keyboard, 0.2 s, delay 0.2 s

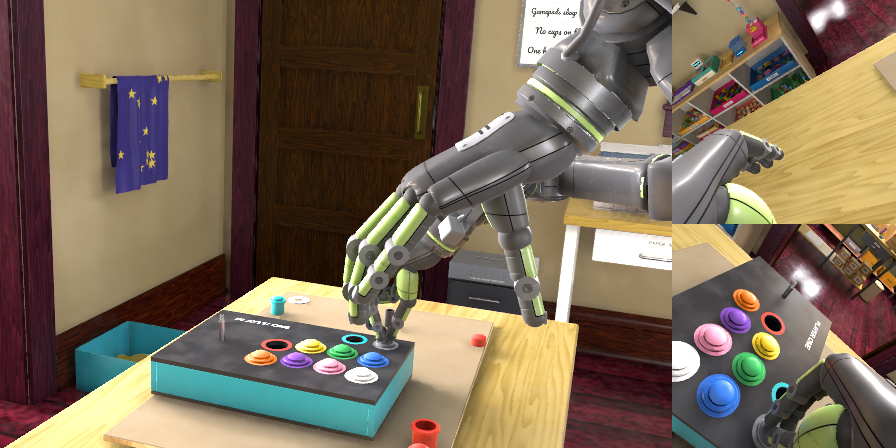R 87 376 993, 0 100 0, -97 0 25, 0, tips 15 40 124, 24 52 126, 6 55 125, -10 40 62, -21 39 56. L 85 168 501, 0 100 0, 100 0 -8, 96, tips 15 12 123, 21 -106 124, 4 -106 125, -13 -107 122, -28 -104 102. Base. Camera 461, 1 23 97, 100 -5 0

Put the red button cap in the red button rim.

R> d31 r1 w31 q3 z38 index -1 4 0 ring 0 0 2 little 0 0 2 L> d3 r1
